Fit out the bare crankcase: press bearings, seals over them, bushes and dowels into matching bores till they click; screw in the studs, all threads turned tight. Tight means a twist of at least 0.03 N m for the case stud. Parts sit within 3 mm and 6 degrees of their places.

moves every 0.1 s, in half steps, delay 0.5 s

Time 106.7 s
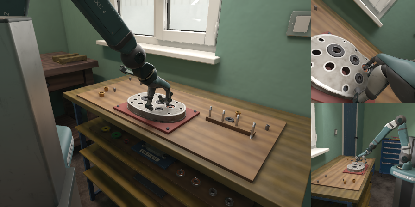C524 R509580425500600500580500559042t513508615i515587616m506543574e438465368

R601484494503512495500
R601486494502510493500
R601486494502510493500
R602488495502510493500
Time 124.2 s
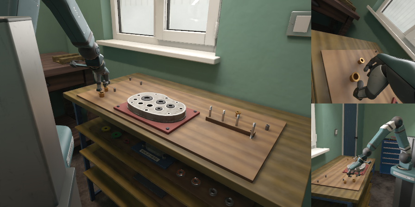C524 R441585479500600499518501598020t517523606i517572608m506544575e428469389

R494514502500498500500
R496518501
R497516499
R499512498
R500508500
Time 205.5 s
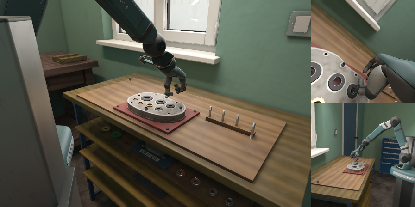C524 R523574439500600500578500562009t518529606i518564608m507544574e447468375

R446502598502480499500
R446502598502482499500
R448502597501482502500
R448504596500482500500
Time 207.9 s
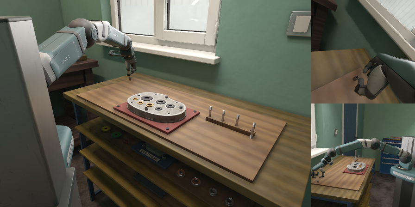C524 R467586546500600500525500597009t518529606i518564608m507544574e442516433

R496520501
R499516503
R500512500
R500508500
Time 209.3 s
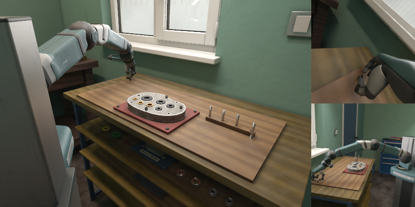C524 R466591546500600500525500597009t518530607i518564608m507544574e441518433

Rt500502498i500499498m500500499
Rt501505498i501497498m500500497
Rt500504499
Rm500500497
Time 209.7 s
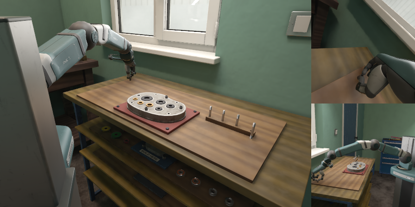C524 R466591546500600500525500597001t518534607i518557608m507544574e441518433

Rm500500497
Rm500500497
Rm500500497
hold
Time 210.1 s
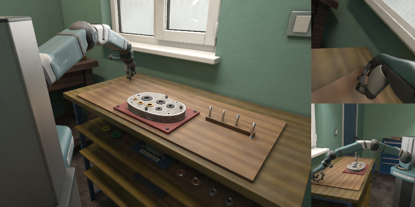C524 R466591546500600500525500597001t518534606i519556607m507544573e441518433

Rm500500497
R499500498
R499498498
R500492500
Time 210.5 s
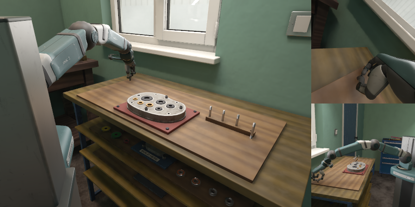C524 R466590546500600500525500597001t518534606i519556607m507544569e441518433

R501486502
R502480493
R504474475
R511470452500504500500
R518470427500506500500
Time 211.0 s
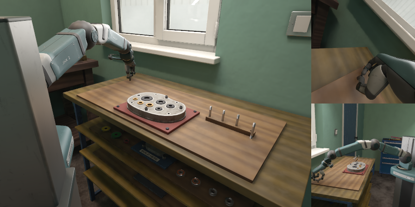C524 R466590546500600500525500597001t518534606i519556608m507544565e441518433

R521474411500506500500
R522480402498508501500
R524484401498508501500
R525486399498510501500
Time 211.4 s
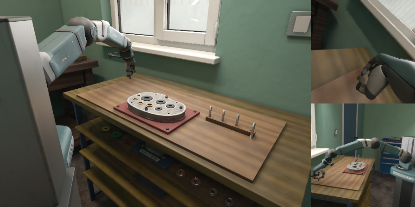C524 R466586543500600500525500597001t518534606i519556608m507544565e441513431

R525488399498510501500
R525488399498510501500
R525490399498510501500
R527492398498512501500
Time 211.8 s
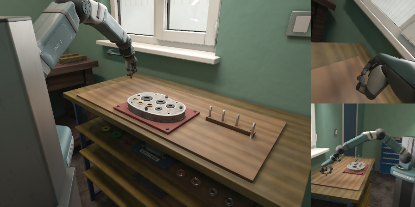C524 R471581525500600501530499595001t518534606i519556608m507544565e441494419

R527494398498512501500
R527494398498514501500
R528494400498514501500
R527496404498514501500
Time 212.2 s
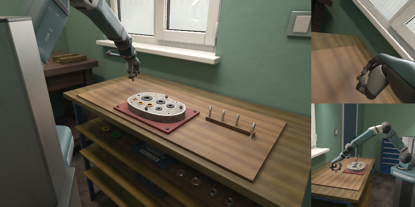C524 R476578504500600501537499593001t518534606i519556608m507544565e441480405

R525500416498512501500
R521502430498510501500
R516502448500508500500
R512504466500506500500
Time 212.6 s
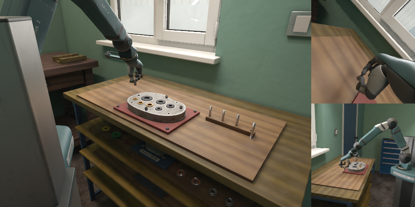C524 R481576481500600501546499589001t518534606i519556608m507544565e439471391

R507504483
hold
R502500499498500501500
hold
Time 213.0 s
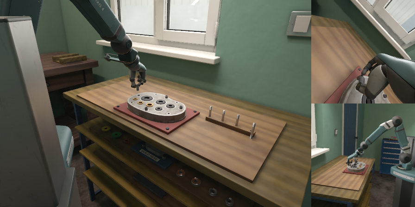C524 R485576463500600500554500584001t518534606i519556608m507544565e437467380

hold
R496506501
R492510503500498500500
R495512504
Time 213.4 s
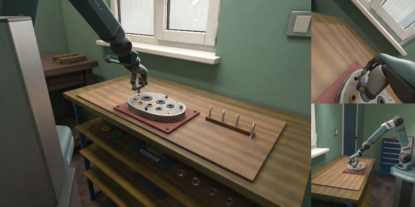C524 R487577459500600500556500583001t518534606i519556608m507544565e436466378

R499510503
R502506499
R502504499
R503504501
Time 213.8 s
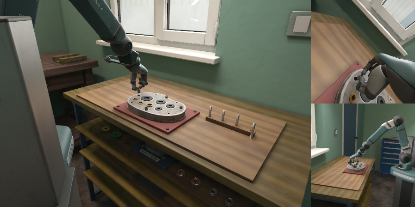C524 R487577459500600500556500583001t518534606i519556608m507544565e437466378

R503504501
R500504500
R500504500
R500504500
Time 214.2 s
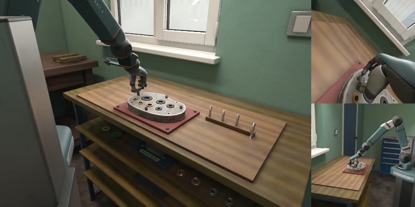C524 R486579459500600500556500583001t518534606i519556608m507544565e437467379

hold
hold
Rt501508496i501492495
Rt502515491i503485490m500500501
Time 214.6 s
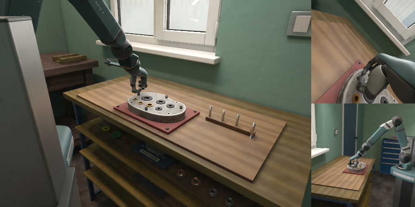C524 R486580459500600500556500583001t518534606i519556608m507544565e438467380

R499504498t503522486i504480485m500501500
R499508498m500501499
R499512498500500500500i505479485m500501498
R499518496t503522486
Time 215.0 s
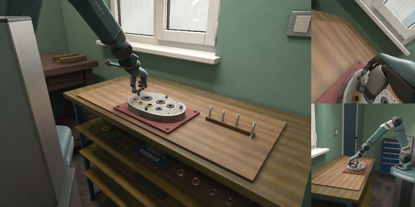C524 R486580459500600500556500583001t518534606i519556608m507544565e438467380

R497524497m500500498
R497530497
R496534495
R498536494
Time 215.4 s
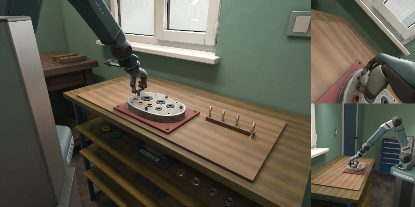C524 R486581459500600500556500583001t518535606i519556607m507545565e438467380

R498530494
hold
hold
R497514497t501512494i502488494
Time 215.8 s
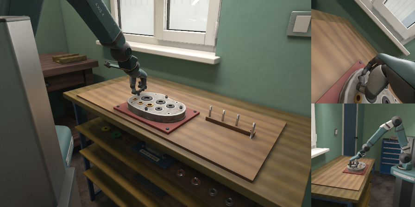C524 R486582459500600501556499583001t518535606i519556607m507545563e438467381

R499502498t500500501i500499500
R497500499t499498500i499502500
R497496499t499495500i496504500
R502490499t500494501i499505500
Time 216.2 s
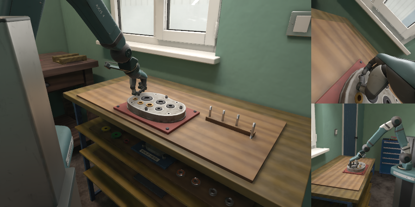C524 R486583459501600501556499583001t518535605i519557607m507545563e439468382

R503484501t500497500i499505500m500500502
R501482502m500499506
R501478497m500498507
R515472489500504500500m500498508
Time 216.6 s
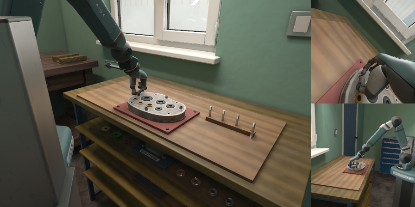C524 R486582459500600500556500583002t518534606i519558607m507545563e438468381

R531468479500510500500i500501500m500500506
R555470463500516500500t500500501
R575476446500522500500
R587480437500524500500m499500501
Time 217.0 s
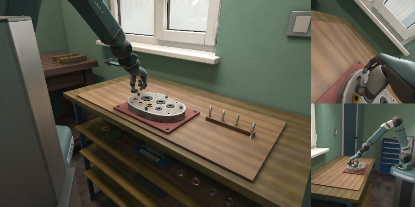C524 R486579459500600500556500583008t518530606i518563607m507544566e437467379

R592486433500524500500
R594490433499524498500
R595492430499524498500m500500501
R595494430500524500500
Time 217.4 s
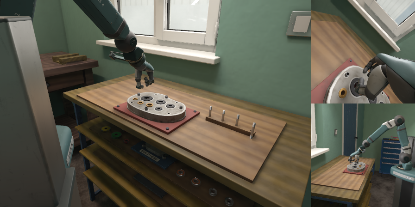C524 R495572453500600500563500578008t518530606i518564607m507543573e436466375

R595496430500524500500
R596498428500524500500
R596498428499522498500
R594500428499520498500
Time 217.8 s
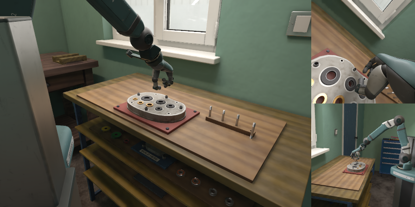C524 R514569440500600500576500565008t518530607i518564607m506543574e439465372

R592502429499520498500
R593504431500520500500
R593506431500518500500
R592508429499518498500
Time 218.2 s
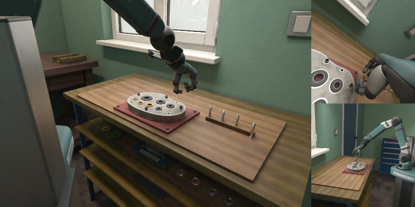C524 R534568426499600500587500550008t518530607i518564607m506543574e446467371

R591508432499516498500
R587512433499516498500
R584516436499514498500
R571520447500512500500
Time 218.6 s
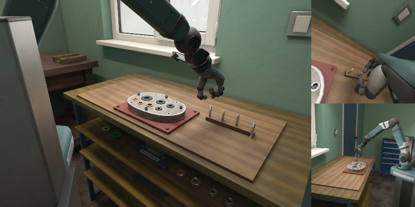C524 R554569412499600500593501536008t518530607i518564607m506543574e456471370

R554520459500508500500
R533518472499504498500
R516516484499502498500
R506510494
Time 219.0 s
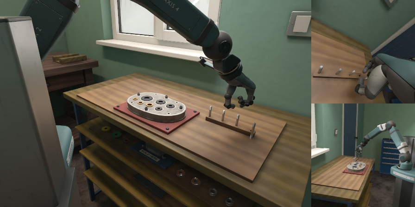C524 R573571398500600500597500524008t518530607i518564607m506543574e469477368

hold
hold
hold
R499508503
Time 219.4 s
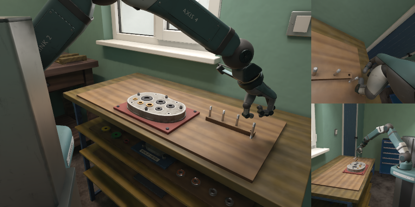C524 R584575391499600500598501519008t518530607i518564607m506543574e478484367

R498516507
R498520507
R499522503
R500520500
R500516500
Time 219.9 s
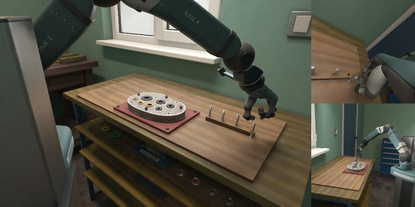C524 R584576390500600500598500519008t518530607i518564607m506543574e478485366

R500512500
R498508501
hold
hold
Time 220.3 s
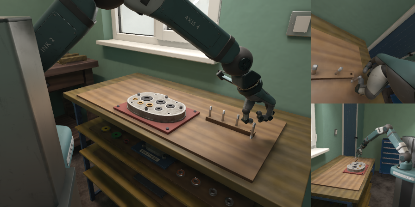C524 R584580391500600500598500519008t518530607i518564607m506543574e480486367

R500500500
hold
Rt500505500i500496501
hold
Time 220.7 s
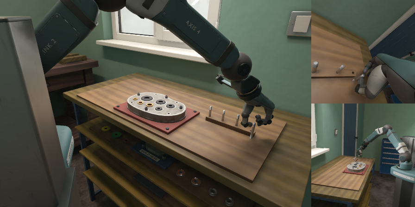C524 R584583391500600500598500519008t518530607i518564607m506543574e481487367

Ri500495500
Ri501494500
Ri501494500
Rt500501500i501495500
Rt500502500i501494500
Rt500499499i500499499
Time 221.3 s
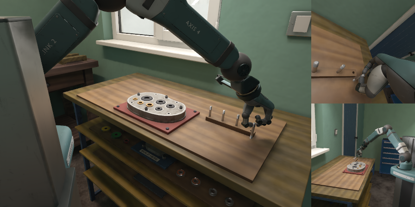C524 R584583391500600500598500519003t518534607i518561608m506543574e481487367

Rt500501498i500497498m500500498
Rt500502497i500498497m500500497
Rt500504498i500496498
Rm500500497
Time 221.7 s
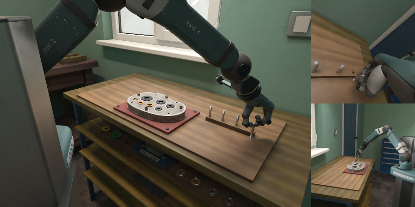C524 R584583391500600500598500519000t518535607i519556609m506543574e481487367

Rm500500497
Rm500500497
Rm500500497
R501496502m500500497
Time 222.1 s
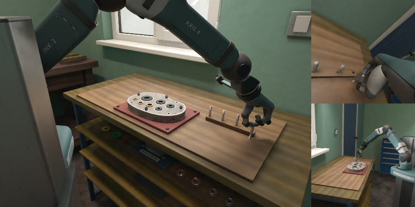C524 R584583391500600500598500519000t518535605i519554607m506543572e481487367

R501492502
R500486500m500500497
R500480500
R500474500
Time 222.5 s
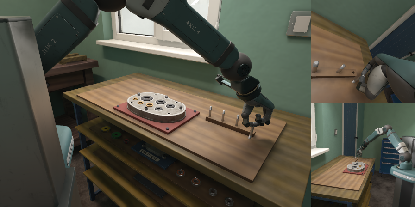C524 R584583391500600500598500519000t517535606i519554608m506543569e481487367

R498470501
R485468507500498500500
R469468515500496500500
R444470527500492500500
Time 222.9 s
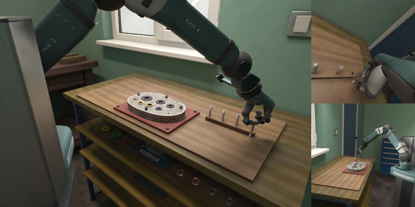C524 R584581391500600500598500519000t517535606i519554608m506544566e480486367

R422474537500490500500
R411478542500488500500
R406484546500488500500
R406488546501486502500
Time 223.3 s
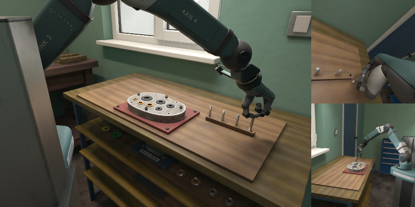C524 R582574392500600500598500520000t517535606i519554608m506543565e477484367

R405488549501486502500
R405490549501484502500
R405492549501484502500
R405494549501482502500
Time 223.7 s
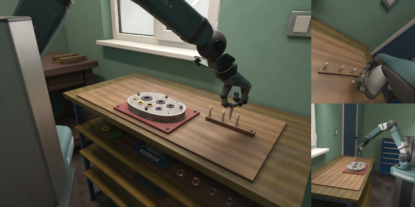C524 R565569400501600500596499527000t517535606i519554608m506543565e465475367

R405496549501482502500
R403496549501480502500
R403498551501480502500
R403498551501478502500
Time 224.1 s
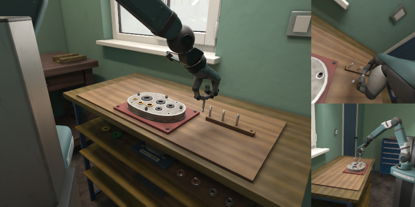C524 R544567409501600500593499538000t517535606i519554608m506543565e451468367

R401500552501476502500
R401500552501476502500
R403502551501476502500
R405504549501474502500
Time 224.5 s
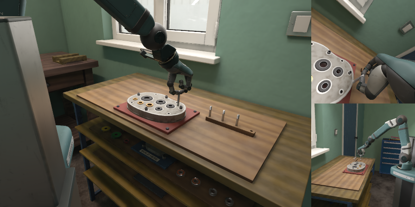C524 R524566419501600500586499550000t517535606i519554608m506543565e438464365

R408506548501476502500
R423508541501480502500
R439510533501484502500
R460510524501488502500
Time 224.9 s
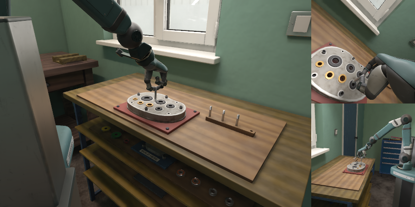C524 R503566428501600500576500564000t517535606i519554608m506543565e429462361

R476510516
R488506508
R495502504500498500500
hold
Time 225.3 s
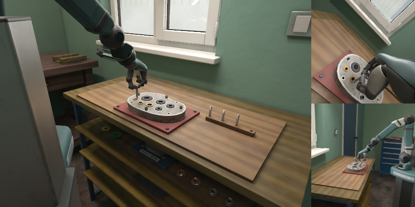C524 R486568436501600500565500576000t517535606i519554608m506543565e424462358

hold
R501506508
R500512513500498500500t502503499m500501500
R499514509
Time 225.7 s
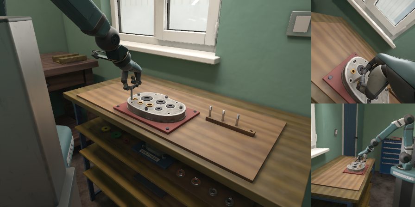C524 R482569439500600500562500579000t517535606i519554608m506543565e424462359

R499512503
R498508501
R500508500
R499506498
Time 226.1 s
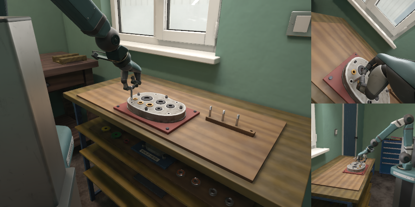C524 R481570440500600500561500579000t517535606i519554608m506544565e425462360

R499504496
R497504497
R497506497
R497506497
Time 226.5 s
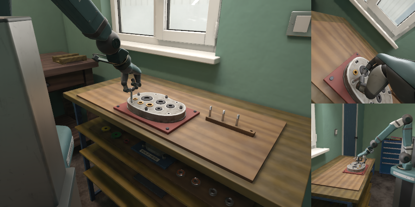C524 R481572441500600500560500580000t519535606i519554608m506544565e426462362

R497508497
R499510496t499502500
R499512498
hold
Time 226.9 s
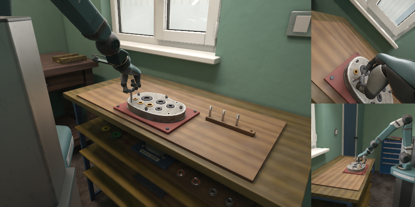C524 R481573440500600500560500580000t519535606i519554608m506544565e426462362

hold
hold
hold
hold
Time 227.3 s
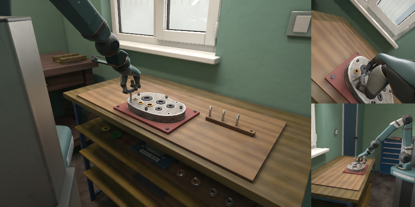C524 R481574440500600500560500580000t518535605i519554607m506544565e426462362

R499502498
R499498498
R499492498
R500488500
R503488501t501504499i501496498
R507492502500502500500
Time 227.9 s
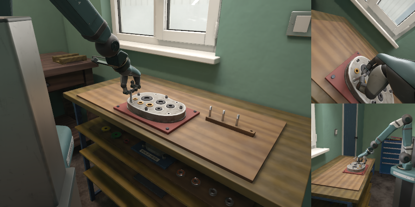C524 R481574440500600500560500580000t518535606i519554607m506544565e427462362

R507494502
R506494500
hold
hold
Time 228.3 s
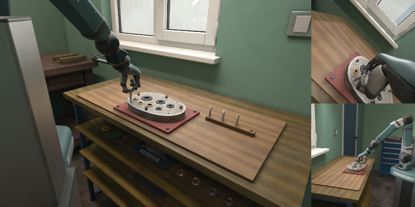C524 R481572440500600500560500580000t518535606i519554608m506544565e426462361

hold
R501504502
R501508504
R501510502
